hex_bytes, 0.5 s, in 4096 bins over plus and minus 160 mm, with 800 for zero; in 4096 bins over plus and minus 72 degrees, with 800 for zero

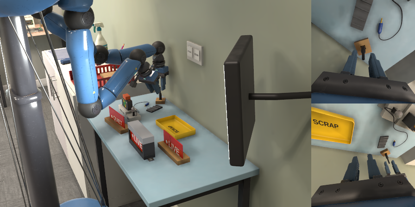R -36 650 1742, 30 87 40, -81 0 59, 25. L -13 732 2000, 0 100 0, -82 0 57, 33. Base. Camera 824, -2 38 92, 100 5 0

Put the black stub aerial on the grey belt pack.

800800800800800800BBC7FF7FAA77800800800A64800800800
